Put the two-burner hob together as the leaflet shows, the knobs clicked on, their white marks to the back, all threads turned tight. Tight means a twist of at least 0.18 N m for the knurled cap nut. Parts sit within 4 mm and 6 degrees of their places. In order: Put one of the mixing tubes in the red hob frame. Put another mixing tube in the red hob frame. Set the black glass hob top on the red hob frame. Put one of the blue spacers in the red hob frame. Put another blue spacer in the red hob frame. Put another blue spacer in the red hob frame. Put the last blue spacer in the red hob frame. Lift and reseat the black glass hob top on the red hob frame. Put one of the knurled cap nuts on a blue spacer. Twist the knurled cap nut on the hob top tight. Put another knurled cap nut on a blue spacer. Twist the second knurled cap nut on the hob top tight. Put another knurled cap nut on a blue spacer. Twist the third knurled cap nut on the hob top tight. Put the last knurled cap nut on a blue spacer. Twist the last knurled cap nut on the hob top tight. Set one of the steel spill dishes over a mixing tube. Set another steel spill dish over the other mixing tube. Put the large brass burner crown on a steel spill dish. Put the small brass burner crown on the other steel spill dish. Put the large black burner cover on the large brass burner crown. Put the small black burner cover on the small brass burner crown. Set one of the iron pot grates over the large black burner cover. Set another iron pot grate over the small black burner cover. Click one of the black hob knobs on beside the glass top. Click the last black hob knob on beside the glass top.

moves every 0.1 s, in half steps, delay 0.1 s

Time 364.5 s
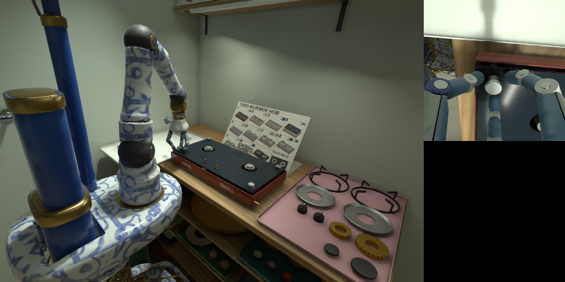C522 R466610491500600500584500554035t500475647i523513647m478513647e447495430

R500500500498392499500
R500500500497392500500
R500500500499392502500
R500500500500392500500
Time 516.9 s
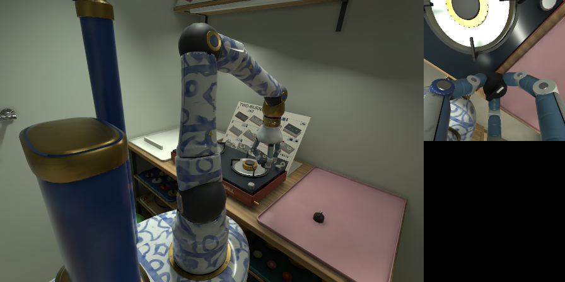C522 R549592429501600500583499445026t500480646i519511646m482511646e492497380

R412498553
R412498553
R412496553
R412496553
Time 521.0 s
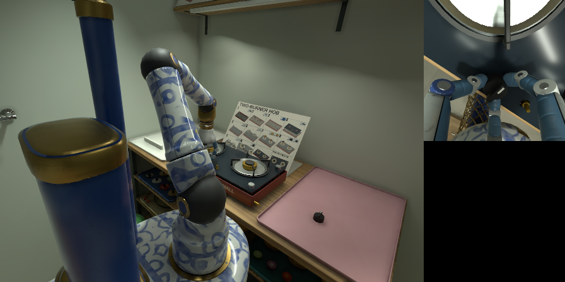C522 R498610461499600499583500444025t500481645i519511645m482511645e468510395

R500494500
R500494500
hold
hold
R500500500
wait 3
Rt500513494i481490490m518491490
Rt500502499i496498499m503498499
Rt500499500i501500500m499500500
Rt500499500i501500500m499500500
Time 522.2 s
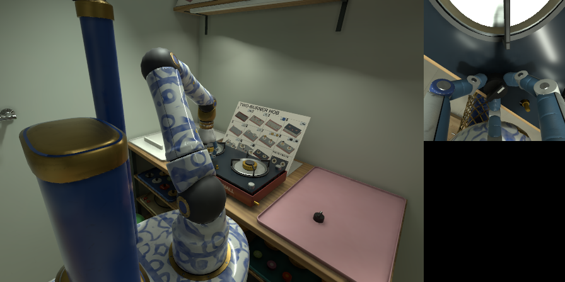C522 R498610461499600499583500444030t500479645i521512646m480512646e468510395

Rt500499500i501501500m499500500
Rt500498500i501501500m499501500
Rt500496500i503502500m497502500
hold
Rt500497500i502501500
Rt500497500m498501500
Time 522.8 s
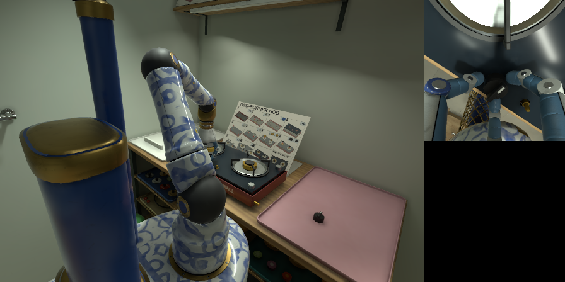C522 R498610461499600499583500444041t500472646i525514647m476515646e468510395

Rt500497501i501500501m498501501
hold
Rt500498501
Ri501500500m499500500
hold
R501490498
R501466498
R505442496t500497500i502502500m498501500
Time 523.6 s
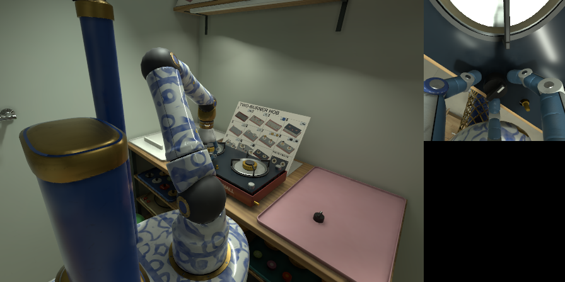C522 R498606461499600499583500444042t500471647i526514647m475515647e469509393

R515428489
R535432476498498499500t500498500m498501500
R561458460498492499500
R576482449500488500500
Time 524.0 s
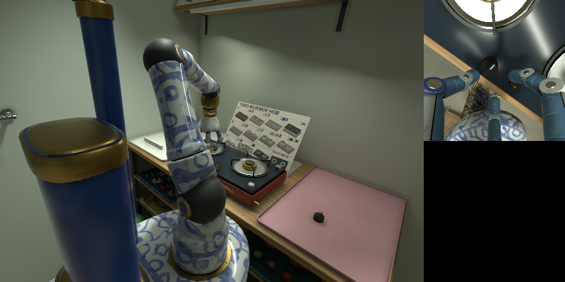C522 R506593456500600499584500446047t500468647i527516647m473516647e475503385

R583496444499488502500
R584504442498490499500e536486481
R584506445498490499500e532488484
R583504444498488499500e535490486
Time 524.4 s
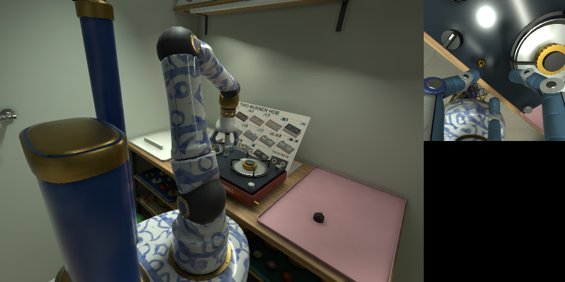C522 R522593445500600499588500453047t500468647i527516647m473516647e484498380

R583504444500488500500e534490487
R583504444500490500500
R583504444500490497500
R583506444500490497500
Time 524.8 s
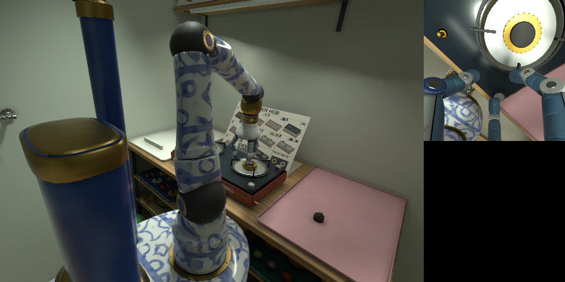C522 R541594432499600500592501461047t500468647i527516647m473516647e492497378

R583504444498490499500
R584504445498490499500
R584504445500488497500
R583504444500488497500
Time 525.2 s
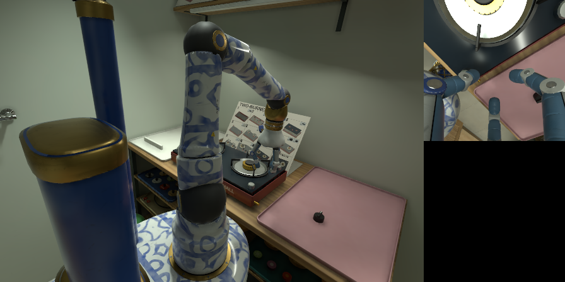C522 R560595420499600500595500468047t500468647i527516647m473516647e500497380

R583504444498490499500
R584504445500490500500
R583504444501490498500e544518527
R583504444500490497500e548520525
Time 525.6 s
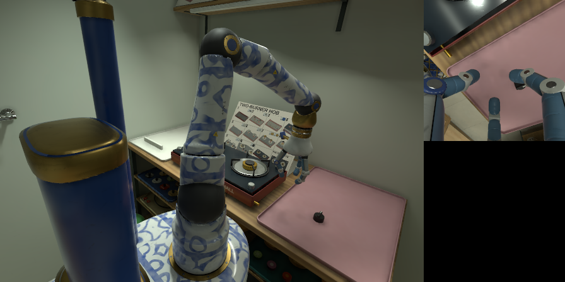C522 R579596407499600500597501477047t500468647i527516647m473516647e509500386

R582510446500488497500e559522521
R572526451500488497500
R551552468
R527566483
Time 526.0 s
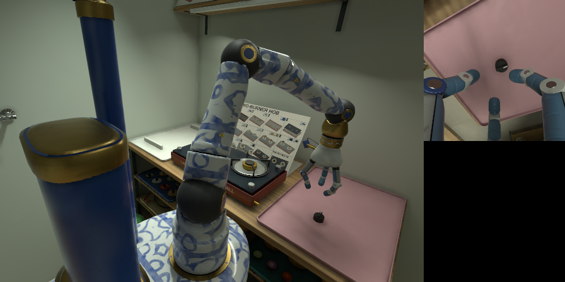C522 R596601396500600500599500485047t500468647i527516647m473516647e522506391

R510556493
R501536498
R498516503
R499504502
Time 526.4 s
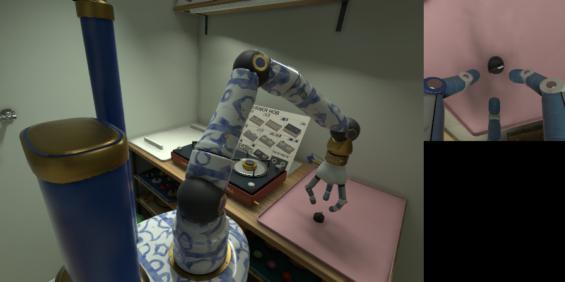C522 R598612395500600500599500485047t500468647i527516647m473516647e526509393

hold
hold
R503518502500498500500
R505536504
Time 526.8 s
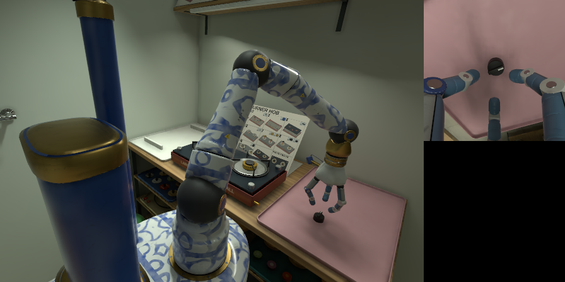C522 R598615395500600500599500486047t500468647i527516647m473516647e527510394

R505540504
R502538501
R500538500
R500534500500500500500
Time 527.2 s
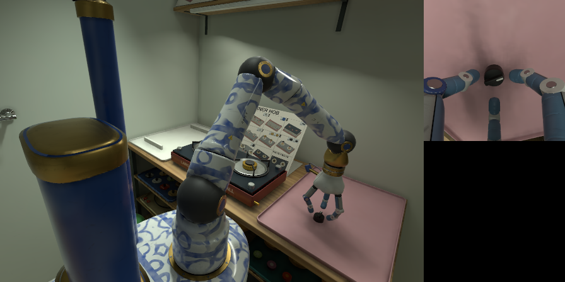C522 R599623395500600500599500485047t500468647i527516647m473516647e531514396

R500526500
R500518500
R500510500
hold
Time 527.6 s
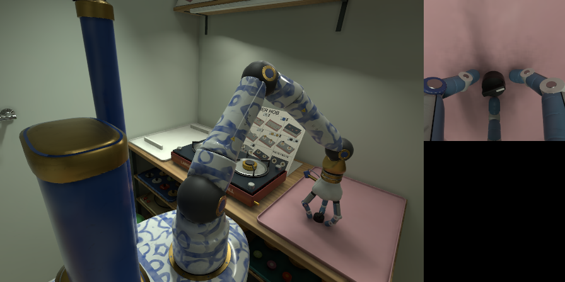C522 R599627395500600500599500485047t500468647i527516647m473516647e533515397

hold
Rt500503500i497498500m502499500
Rt500508500i493495500m507496500
Rt500512500i490494500m510494500
Rt500512500i489494500m511494500
Rt500509500m508495500
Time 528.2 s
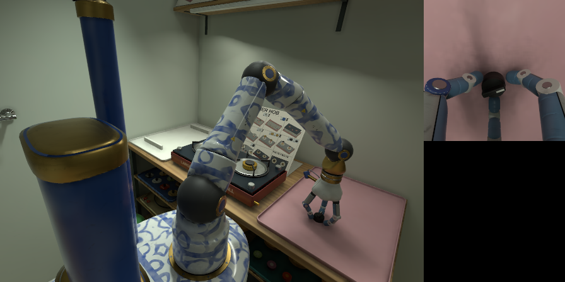C522 R599627395500600500599500486031t500477647i521512647m479512647e533515397

Rt500505497i492496496m507496496
Rt500510494i485491491m515491491
Rt500515491i480488487m521488487
Rm520489488
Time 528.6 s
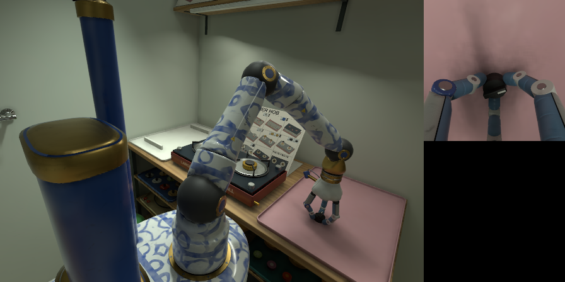C522 R599627395500600500599500486027t500479646i518510647m481511647e533515397

Ri481490489m519490489
Rt500514493
hold
hold
